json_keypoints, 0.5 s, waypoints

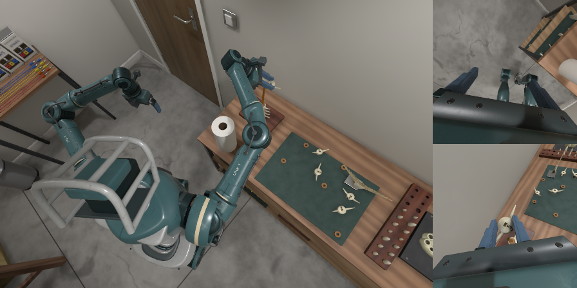R 629 -302 294, 18 -72 -67, -97 -24 -1, 33. L 418 214 252, 0 0 -100, 0 -100 0, 110. Base. Camera 63 -352 1032, 31 24 -92, 30 -94 -14
{"right": {"points": [606.7, -216.0, 374.6, 654.3, -295.6, 294.1, 603.2, -308.4, 293.7]}, "left": {"points": [418.2, 214.1, 372.2, 418.2, 149.1, 252.2, 418.2, 279.1, 252.2]}, "base": [0.0, 0.0, 0.000]}

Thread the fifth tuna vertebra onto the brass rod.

{"right": {"points": [603.0, -191.1, 365.5, 649.0, -270.9, 285.0, 602.6, -282.9, 284.6]}, "left": {"points": [418.2, 214.1, 372.3, 418.3, 149.0, 252.4, 418.3, 279.0, 252.3]}}
